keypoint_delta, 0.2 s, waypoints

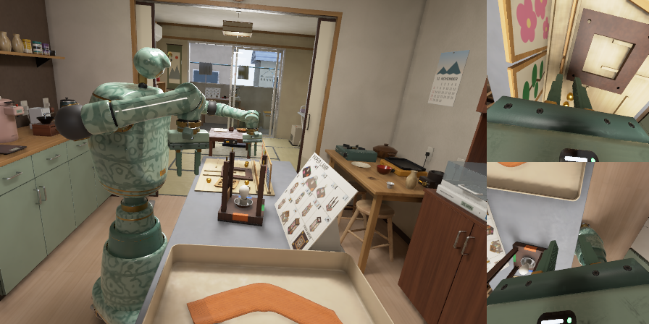R -144 285 777, 0 100 0, -93 0 -38, 40. L 86 435 1555, 10 99 -1, -99 10 -2, 20. Base. Camera 1405, 2 30 95, 100 -7 0

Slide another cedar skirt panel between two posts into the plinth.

R500500501500500498500499498 L508517537503500501503499501 B500500499
